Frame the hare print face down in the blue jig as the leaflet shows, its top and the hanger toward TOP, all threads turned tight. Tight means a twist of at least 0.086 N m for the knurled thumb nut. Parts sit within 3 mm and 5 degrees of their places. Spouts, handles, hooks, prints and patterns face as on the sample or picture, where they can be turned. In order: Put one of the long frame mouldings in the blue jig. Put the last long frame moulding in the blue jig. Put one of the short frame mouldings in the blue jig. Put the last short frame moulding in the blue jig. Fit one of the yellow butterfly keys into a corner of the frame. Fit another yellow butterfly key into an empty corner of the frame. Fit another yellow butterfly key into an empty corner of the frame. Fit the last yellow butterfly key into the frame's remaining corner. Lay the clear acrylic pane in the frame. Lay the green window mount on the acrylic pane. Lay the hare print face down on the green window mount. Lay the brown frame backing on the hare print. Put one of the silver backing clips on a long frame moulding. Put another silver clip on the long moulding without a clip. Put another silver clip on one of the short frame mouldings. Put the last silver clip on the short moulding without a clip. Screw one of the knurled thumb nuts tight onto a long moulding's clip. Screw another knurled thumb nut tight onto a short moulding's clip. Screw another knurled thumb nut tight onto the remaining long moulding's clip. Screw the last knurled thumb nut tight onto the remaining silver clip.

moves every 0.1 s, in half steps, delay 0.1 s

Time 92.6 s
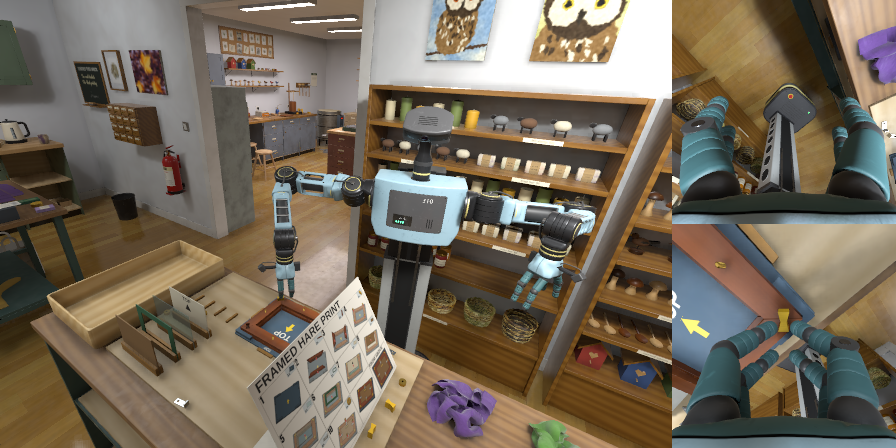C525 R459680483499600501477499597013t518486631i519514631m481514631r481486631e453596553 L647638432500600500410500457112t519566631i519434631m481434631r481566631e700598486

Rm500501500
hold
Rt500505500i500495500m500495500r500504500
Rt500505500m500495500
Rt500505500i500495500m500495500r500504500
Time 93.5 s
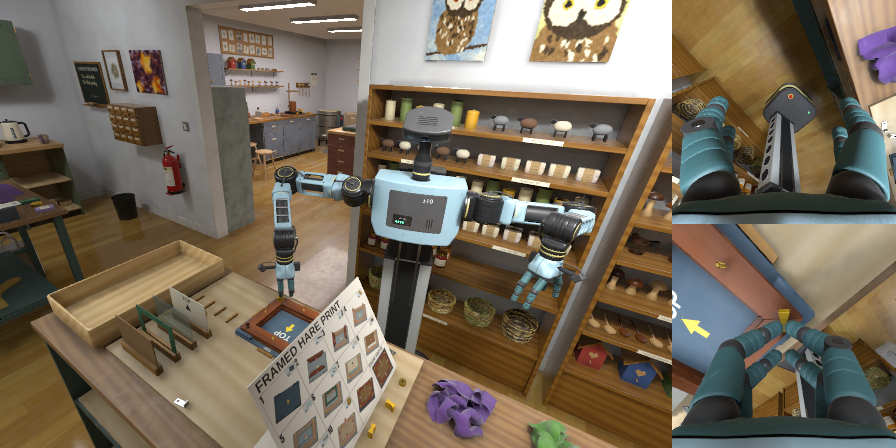C525 R459680482500600500477499597000t518493631i519508631m481508631r481491631e453596553 L647638432500600500410500457112t519566631i519434631m481434631r481566631e700598486

R500512502498500498500t500501500i500497499r500501500
R498518502t500504498i500493497m500494497r500505498
R498520502t500505498i500492497r500506498
R501520504i500493497
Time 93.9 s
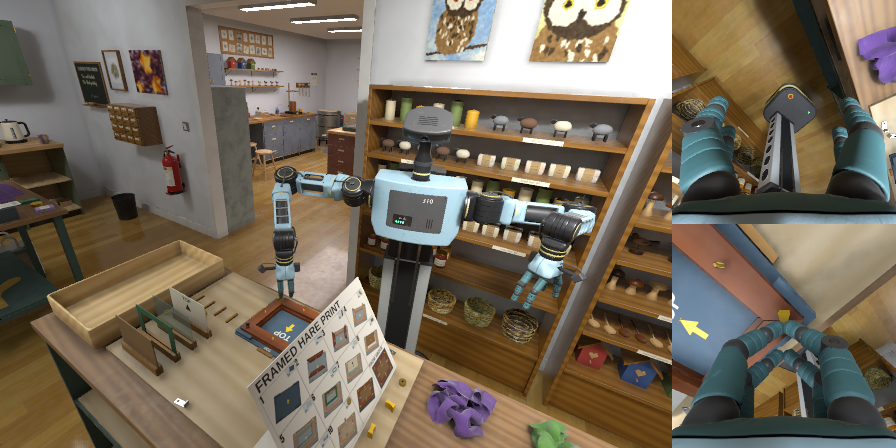C525 R459681482500600500477500597000t518494632i519507632m481506631r481492631e453597553 L647638432500600500410500457112t519566631i519434631m481434631r481566631e700598486

R501524504t500513493i500480489m500482490r500518490
R501524504t500521488i500468479m500470480r500530480
Rt500525484i500463472m500465473r500535474
hold
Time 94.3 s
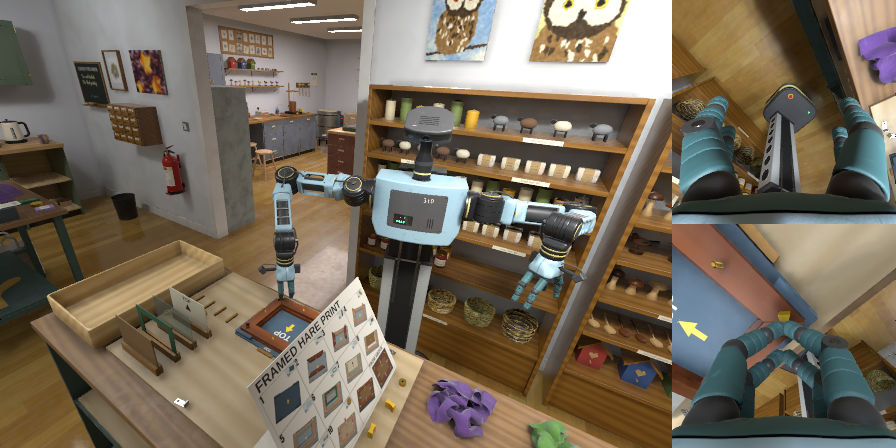C525 R459682482499600499477501597000t518495631i519506631m481505631r481494631e453597553 L647638432500600500410500457112t519566631i519434631m481434631r481566631e700598486

Ri500464473
hold
hold
R498514502
R498506502
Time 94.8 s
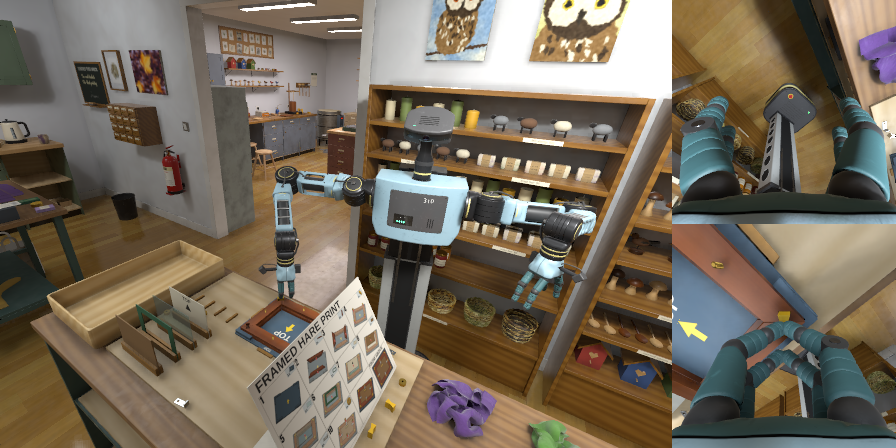C525 R459682482498600498477501597000t518495630i519505631m481504630r481494630e453597553 L648638433500600500410500457112t519566631i519434631m481434631r481566631e700598486

R499504504
R499506506
R497508508
R498512512
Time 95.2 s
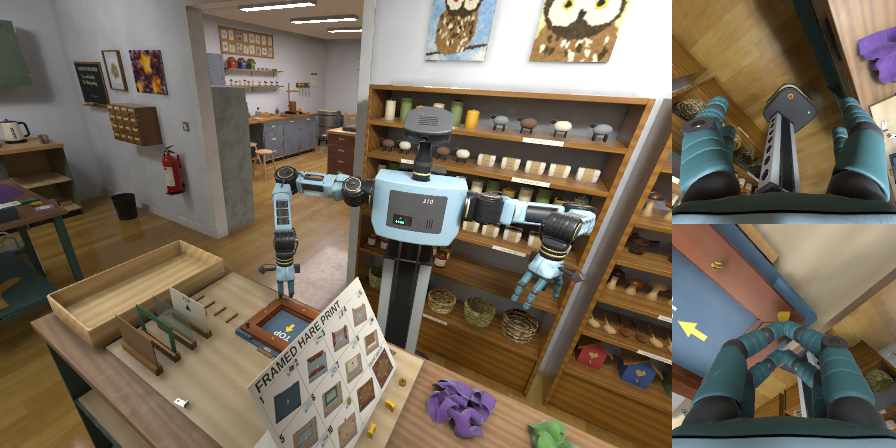C525 R459682482500600499477501597000t518495630i519505631m481504630r481494630e453597553 L647638432500600500410500457112t519566631i519434631m481434631r481566631e700598486

R497516510
R499522508
hold
hold
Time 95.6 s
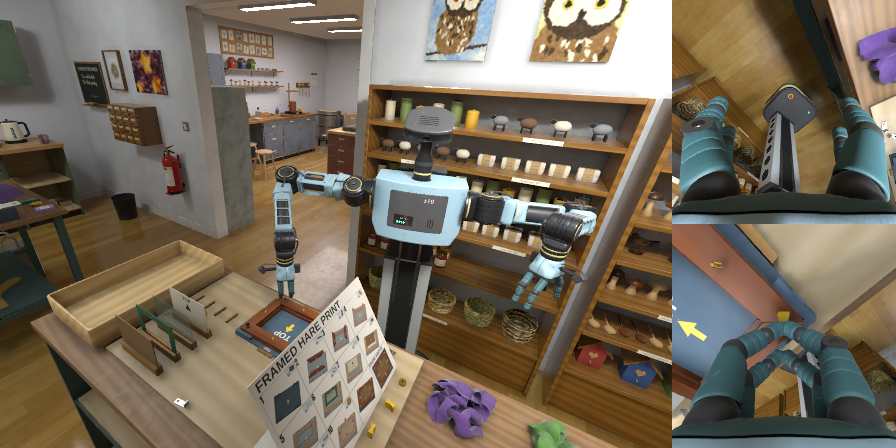C525 R459682483499600498477501597000t518495630i519505631m481504630r481494630e453596553 L648638432500600500410500457112t519566631i519434631m481434631r481566631e700598486

hold
hold
R499512506t500522487i500468477m500469477r500531478
R499500504t500510494i500483489m500484489r500517489
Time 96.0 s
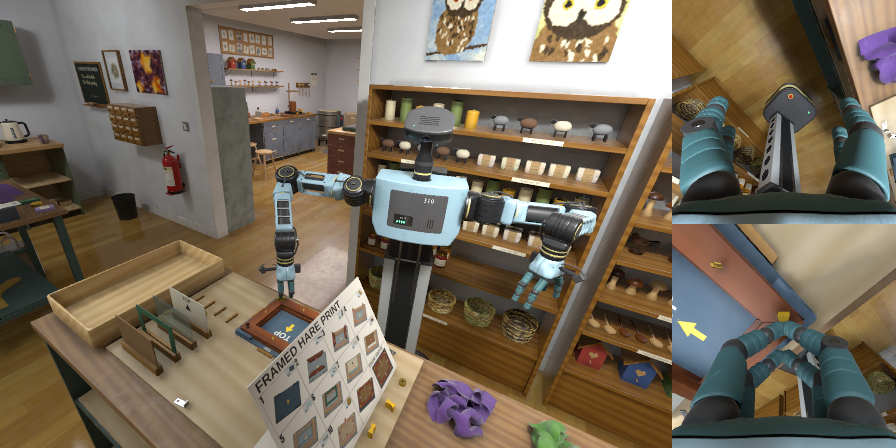C525 R459682483498600498477501597000t518495630i519505631m481504630r481494630e453596553 L648638432500600500410500457112t519566631i519434631m481434631r481566631e700598486

R498486502t500495500i500502499m500504499r500498499
R500470500t500490501i500510501m500511501r500491501
R502448500m500510501
R504438501
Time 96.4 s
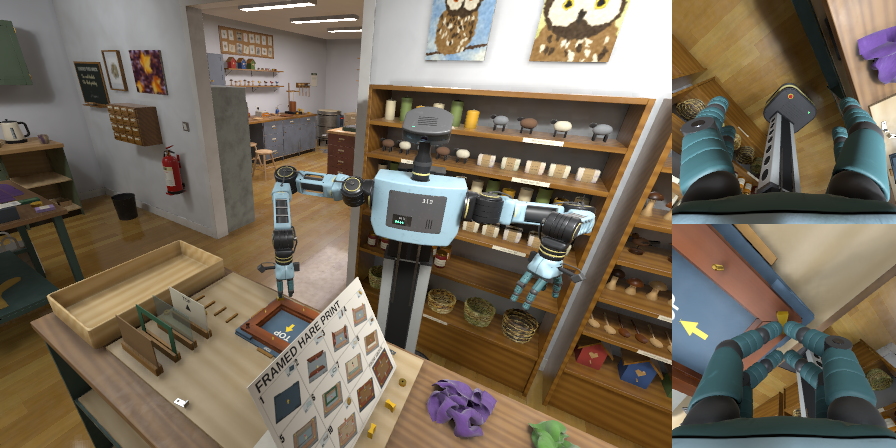C525 R459680483500600499477501597005t518489630i519509631m481510630r481490630e453596554 L646638432500600500410500457112t519566631i519434631m481434631r481566631e700598486

R502442502
R500458502
Rr500499500
R498490502
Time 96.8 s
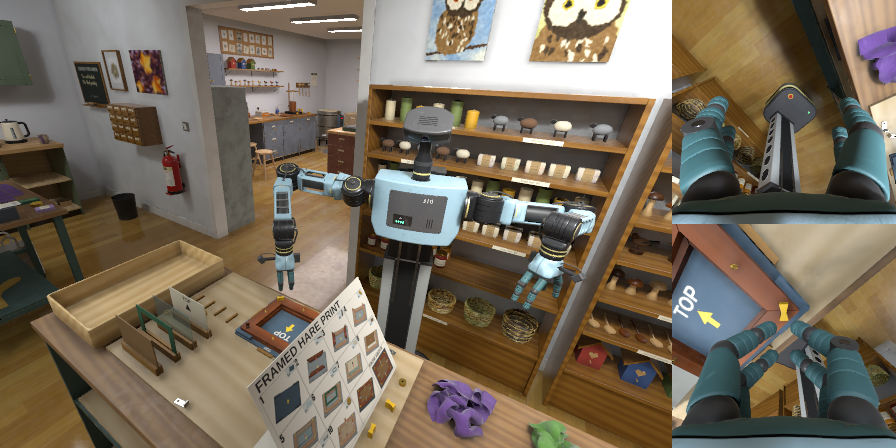C525 R459671483500600499477501597014t518485631i519515631m481515631r481486631e454594556 L647638432500600500410500457112t519566631i519434631m481434631r481566631e700598486

hold
hold
hold
hold
R502496500 L500496502
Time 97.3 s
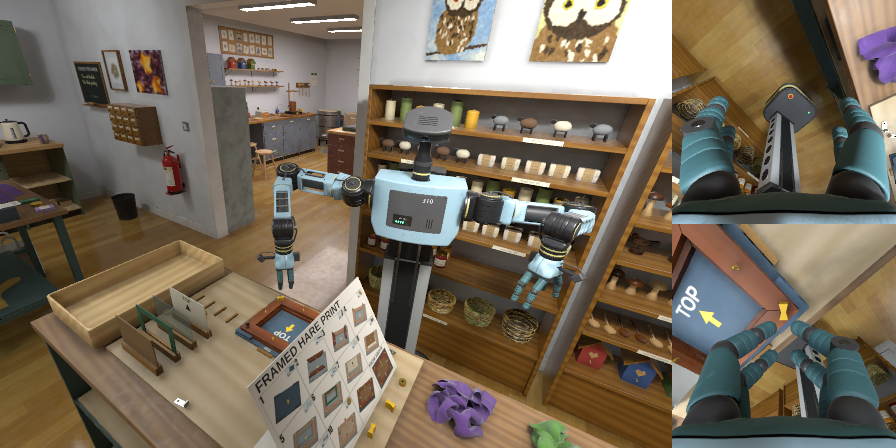C525 R459670483500600500477501597014t518485631i519515631m481515631r481485631e454593556 L647638432500600500410500457112t519566631i519434631m481434631r481566631e700598486

R502488500e500494500 L500486502e500486500
R500472502e500480500 L500472502e500472500
R501456504e500466502 L500456502e500460500
R501444504e500456502 L501446504e500454498
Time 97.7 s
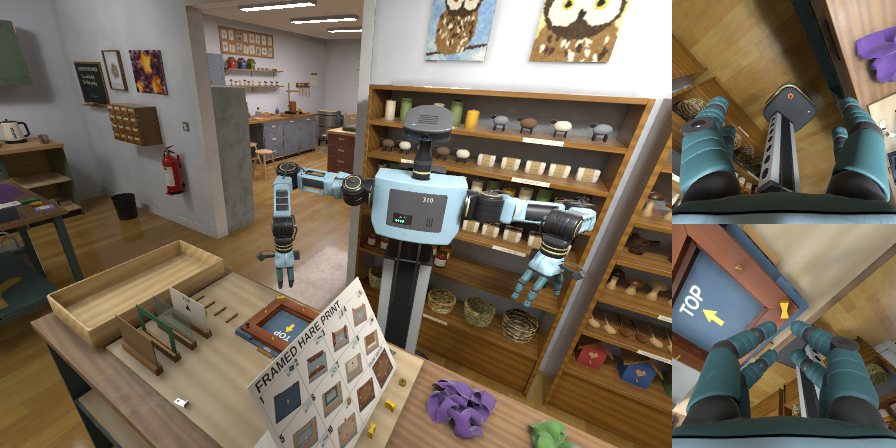C525 R459669483500600500477500597014t518485631i519515631m481515631r481485631e454592556 L647636432500600500410500457112t519566631i519434631m481434631r481566631e700596486

R502442502e500450500 L503442504e500450498
R500444500e500448498 L502444502e500446498
R500446502e500446498 L502446502e500446500
R500448502e500448498 L500446502e500446498
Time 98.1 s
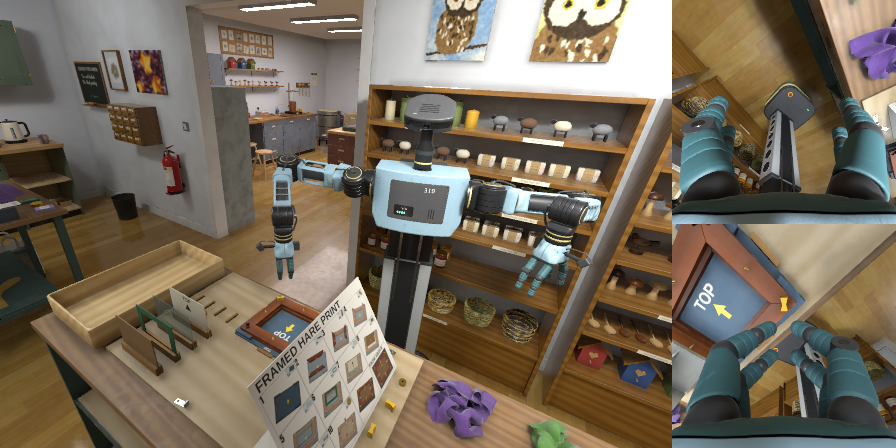C525 R459658483500600500477501597014t518485631i519515631m481515631r481485631e454585557 L647626432500600500410500457112t519566631i519434631m481434631r481566631e700589485

R500446502e500446500 L500446502e500448500
R500446502e500448500 L500446502e500448500
R500446502e500448500 L500448502e500448500
R500450502e500450498 L500450502e500448500
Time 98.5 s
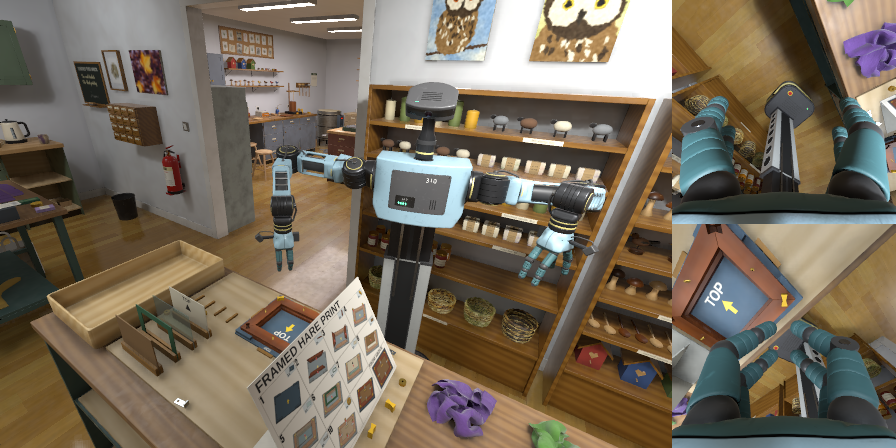C525 R459651483500600500477501597014t518485631i519515631m481515631r481485631e454576557 L647618432500600500410500457112t519566631i519434631m481434631r481566631e700580485

R502450502e500450498 L500450502e500450500
R502452502e500452498 L500452502e500452500
R502454502e500454500 L502454502e500454500
R501458504e500456500 L503458504e500456502
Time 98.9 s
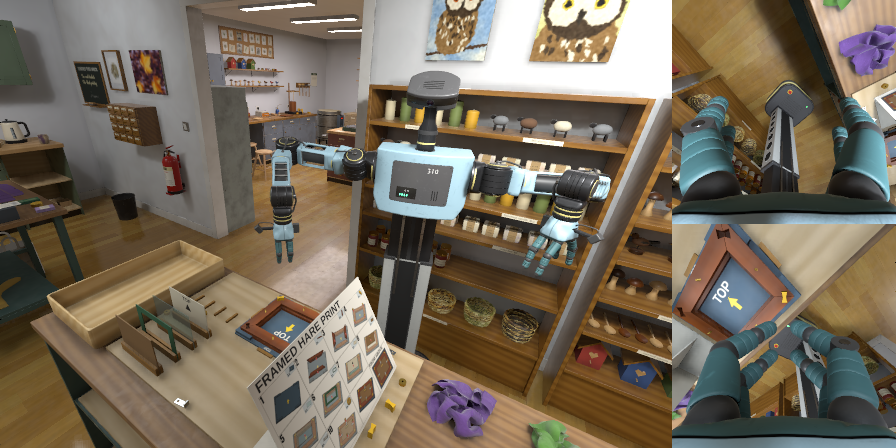C525 R459641483500600500477500597014t518485631i519515631m481515631r481485631e454567557 L647609432500600500410500457112t519566631i519434631m481434631r481566631e699571485

R500466502e497458496 L503468504e501456504
R500480502 L500480502
hold
hold
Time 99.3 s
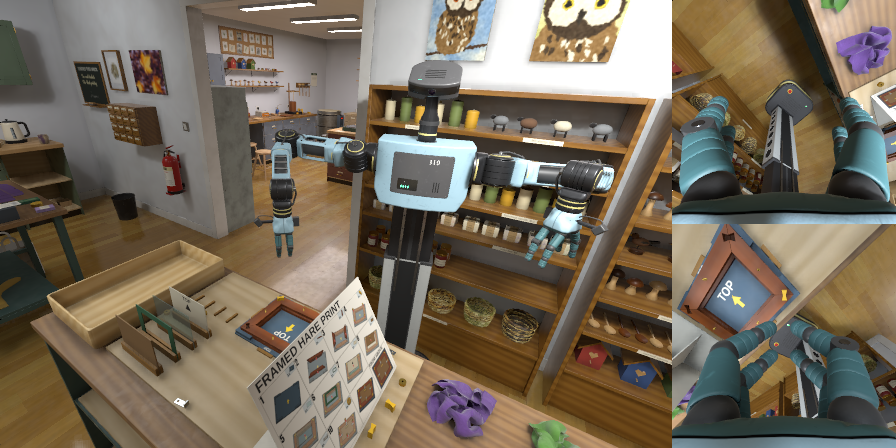C525 R459636483500600500477500597014t518485631i519515631m481515631r481485631e454561556 L647604432500600500410500457112t519566631i519434631m481434631r481566631e700564486

hold
hold
hold
B501500501
B509499508
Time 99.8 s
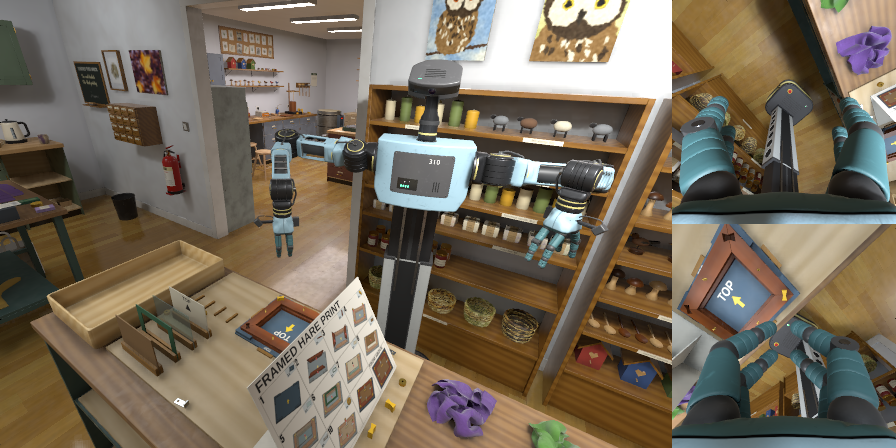C525 R459637483500600500477500597014t518485631i519515631m481515631r481485631e454560556 L647604432500600500410500457112t519566631i519434631m481434631r481566631e700564486

B522498520
B536498533
B545498540
B547497542
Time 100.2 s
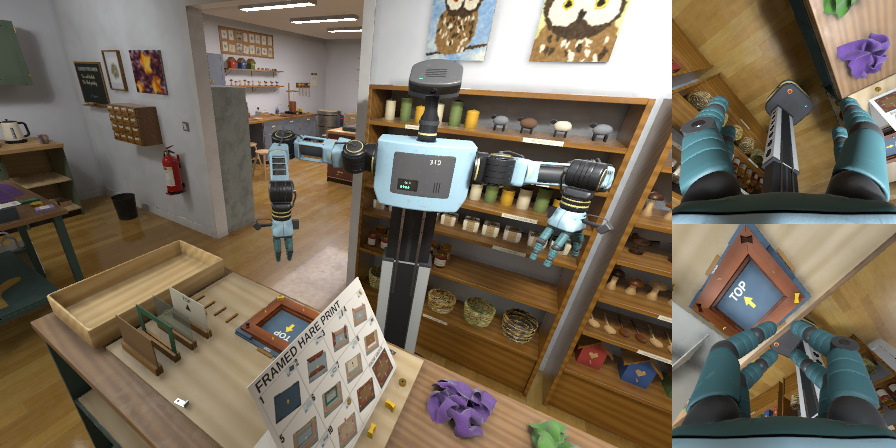C525 R459636472500600499473501596014t518485631i519515631m481515631r481485631e451560543 L650603431500600499412499452112t519566631i519434631m481434631r481566631e699564484

B542497538
B531498529
B517499515
hold
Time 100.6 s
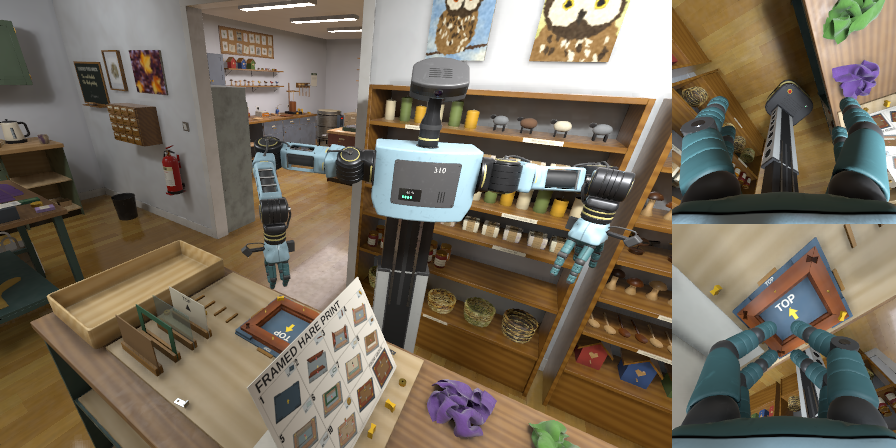C525 R461637439501600501462500593014t518485631i519515631m481515631r481485631e445560513 L654604418500600501418501443112t519566631i519434631m481434631r481566631e698564481

hold
hold
hold
hold
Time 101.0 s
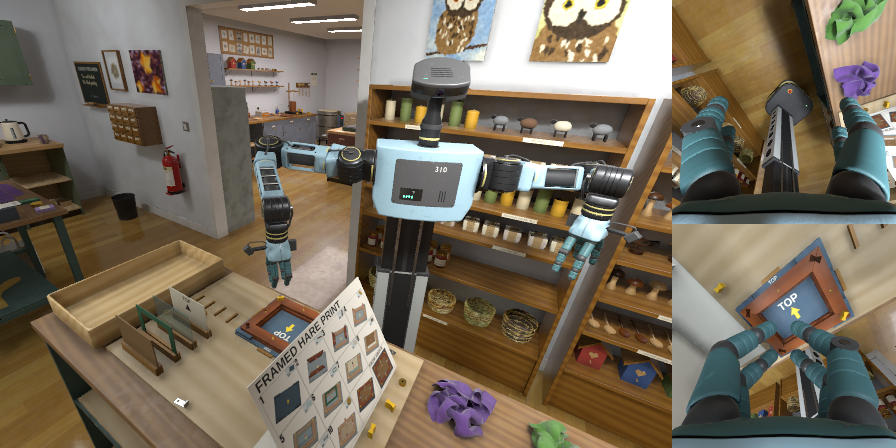C525 R462636440500600499462501592014t518485631i519515631m481515631r481485631e445560511 L655603421500600500418499442112t519566631i519434631m481434631r481566631e698564481

L499502494
hold
hold
R512488500500504500500t500498500i500502500m500502500r500498500 L501498508
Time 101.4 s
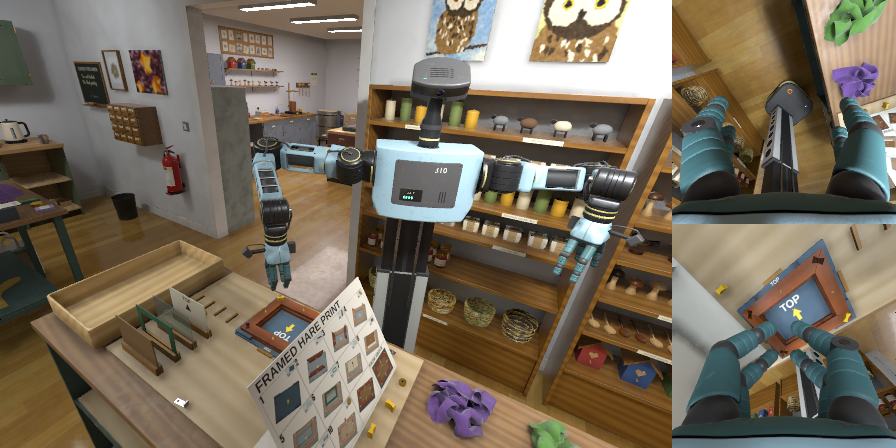C525 R461637438501600500462500592014t518485631i519515631m481515631r481485631e445560510 L655604419500600500418500442112t519566631i519434631m481434631r481566631e698564481

R525476489500508500500
R544456470500516500500t500499500m500501500r500499500
R563442459500522500500
R580430449500526500500
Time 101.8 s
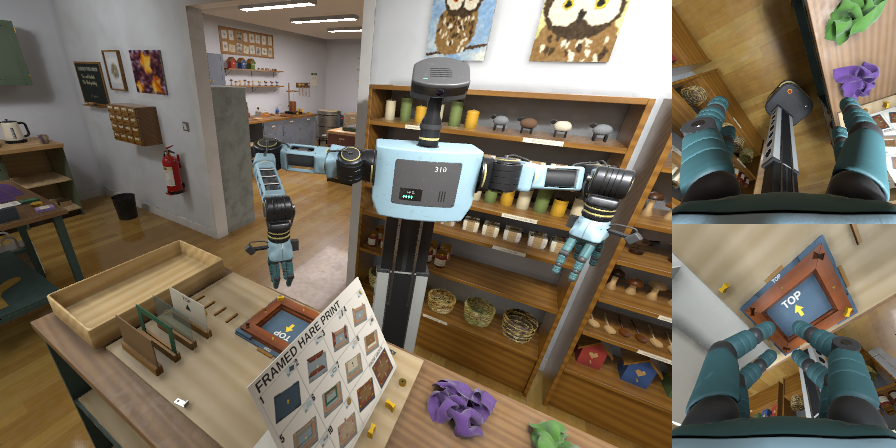C525 R465633437500600500465500594017t518483631i519516632m481517631r481483631e444561509 L655604420500600500418500442112t519566631i519434631m481434631r481566631e698564481

R593426445500530500500
R601428440500532500500
R604434435500534500500
R608446431500532500500
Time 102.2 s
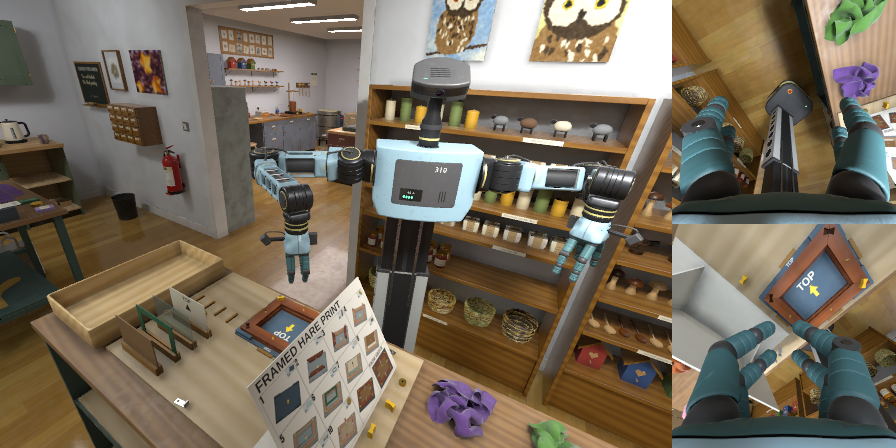C525 R478622428500600500481500598017t518484631i519517632m481517631r481483631e444567496 L655604420500600500418500442112t519566631i519434631m481434631r481566631e698564481

R611458426500532500500
R615476426500532498500e550528366
R617492424500534498500
R615514426498534498500
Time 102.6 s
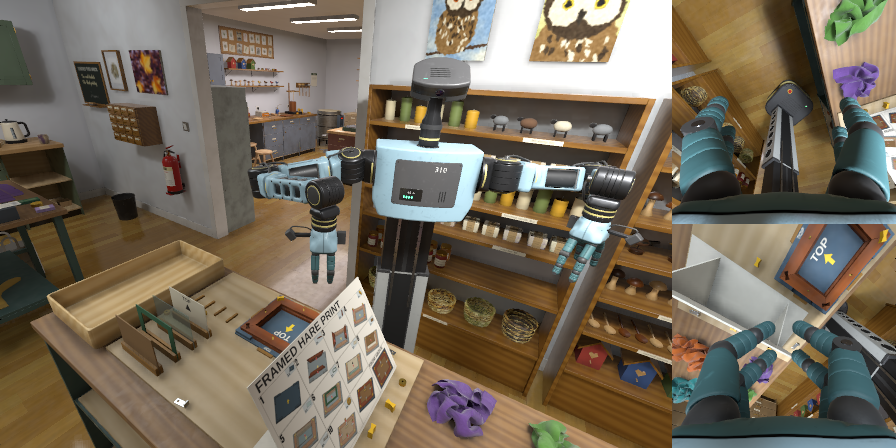C525 R496614415500600500499500600017t518484631i519517632m481517631r481483631e449574474 L655604419500600500418500442112t519566631i519434631m481434631r481566631e698564481

R609532427498534500500
R603554429498532500500
R596570433498532500500
R586588438498532500500
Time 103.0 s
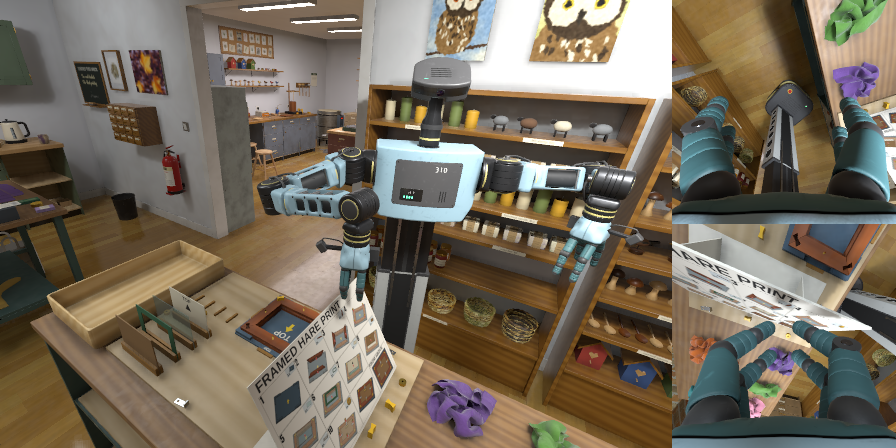C525 R515618403500600500518500598017t518484631i519517632m481517631r481483631e461578455 L655604419500600500418500442112t519566631i519434631m481434631r481566631e698564481

R579598443498534498500
R570608448498534498500
R564614453498534498500
R557620458498532500500
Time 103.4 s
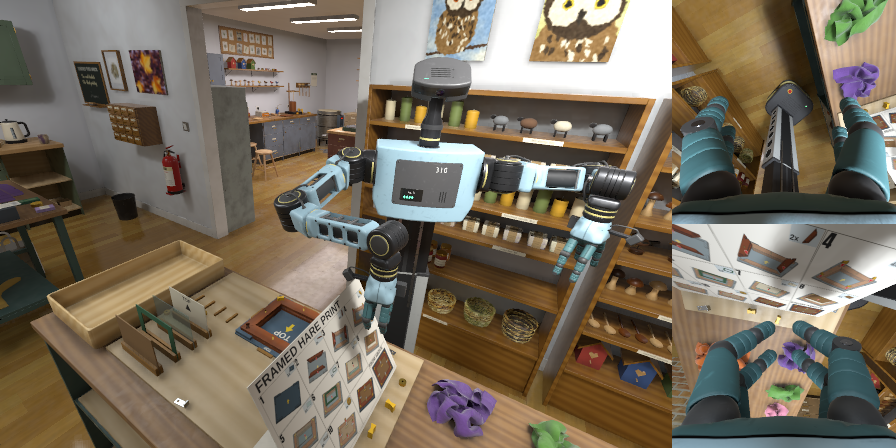C525 R527631393500600501534499594017t518484631i519517632m481517631r481483631e474584446 L655604419500600500418500442112t519566631i519434631m481434631r481566631e698564481

R551626461498532500500
R544630466496532501500
R538630469496532501500
R533626473496530499500
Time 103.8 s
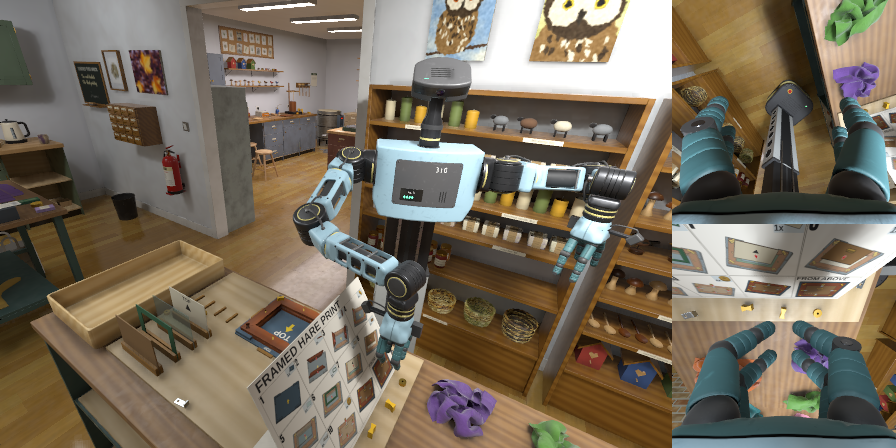C525 R538653385499600501553499585017t518484631i519517632m481517631r481483631e488592441 L655604419500600500418500442112t519566631i519434631m481434631r481566631e698564481

R526616480498528498500
R518594485496522499500
R511568490496516501500
R503540495496510501500
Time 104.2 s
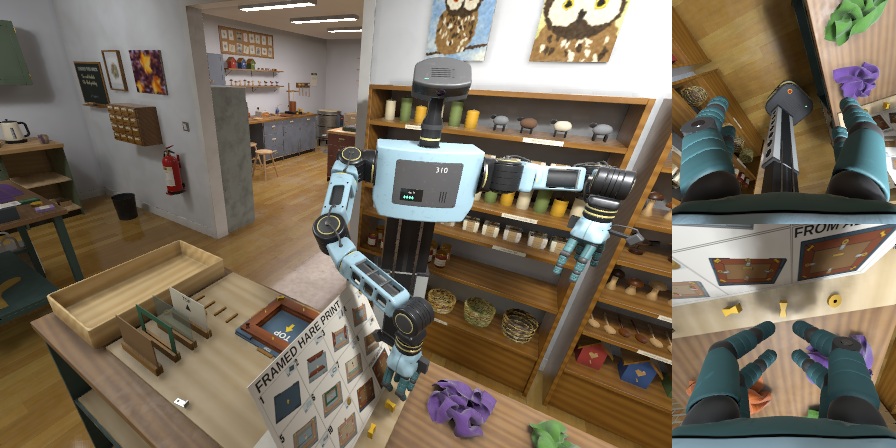C525 R544672381500600501566499575017t518484631i519517632m481517631r481483631e500598441 L655604419500600500418500442112t519566631i519434631m481434631r481566631e698564481

R498520500498504500500
hold
hold
hold
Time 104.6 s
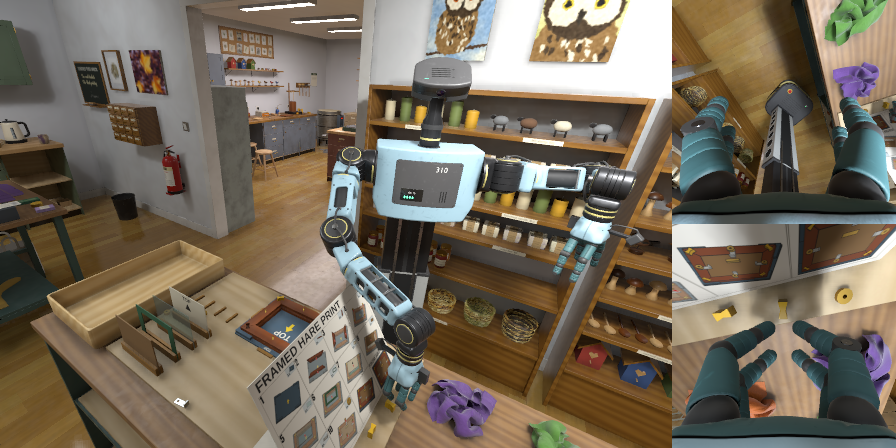C525 R545677380499600500569500572017t518484631i519517632m481517631r481483631e504599441 L655604419500600500418500442112t519566631i519434631m481434631r481566631e698564481

hold
hold
hold
R496498503
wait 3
R495512505
R493526507
